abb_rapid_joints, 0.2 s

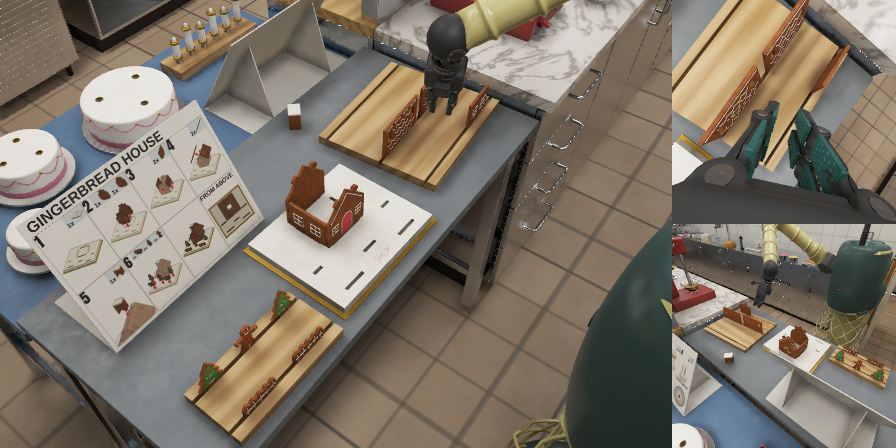R joints 135 34 39 110 -82 -69 -61, 748 -254 171, 21 -31 -93, -85 -53 -1, 24. Torso joints 604. Camera 65 692 1082, 48 -44 -76, -68 -73 -1
MoveAbsJ [134.8,33.9,38.5,109.8,-82.0,-69.0,-61.3], vmax, fine, tool0;
g_MoveTo 24.1;
Set_torso [604.2];

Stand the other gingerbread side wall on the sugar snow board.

MoveAbsJ [136.0,36.9,35.2,108.2,-80.9,-71.4,-57.2], vmax, fine, tool0;
